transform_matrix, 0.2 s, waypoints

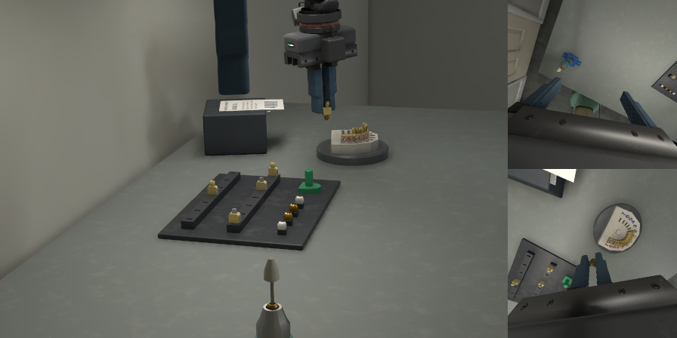R 644 -642 107, -4 -2 -100, -85 -52 4, 13. L 773 72 319, 0 0 -100, 0 -100 0, 110. Base. Camera 762 699 437, 0 -95 -31, -100 1 -4
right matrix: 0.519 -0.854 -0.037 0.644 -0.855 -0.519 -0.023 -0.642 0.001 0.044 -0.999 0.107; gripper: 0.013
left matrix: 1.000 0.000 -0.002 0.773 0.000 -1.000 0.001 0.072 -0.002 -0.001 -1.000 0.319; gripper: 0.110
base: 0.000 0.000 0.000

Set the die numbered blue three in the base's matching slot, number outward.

right matrix: 0.624 -0.781 -0.040 0.612 -0.782 -0.622 -0.038 -0.679 0.005 0.055 -0.998 0.105; gripper: 0.000
left matrix: 1.000 0.000 -0.002 0.773 0.000 -1.000 0.002 0.072 -0.002 -0.002 -1.000 0.319
